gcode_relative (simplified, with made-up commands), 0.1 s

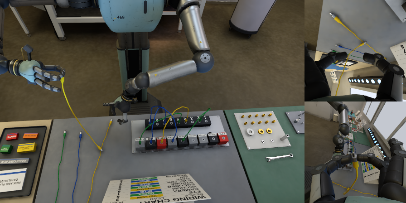R 461 -279 498, 12 98 -18, 91 -4 42, 6, tips 0 -15 128, 23 79 145, 0 9 130, -23 78 145. L 467 -118 147, 26 -43 -86, 86 50 0, 32, tips 0 26 129, 23 -102 129, 0 -24 130, -23 -103 129. Base. Camera 974 -15 1049, -56 10 -83, 10 99 5

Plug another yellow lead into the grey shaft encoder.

T1 G91 G1 X14.9 Y13.0 Z5.6 A-0.6 B1.0 C0.6 S0.0
T2 G91 G1 X0.0 Y0.0 Z0.0 A0.0 B0.0 C0.0 S32.0
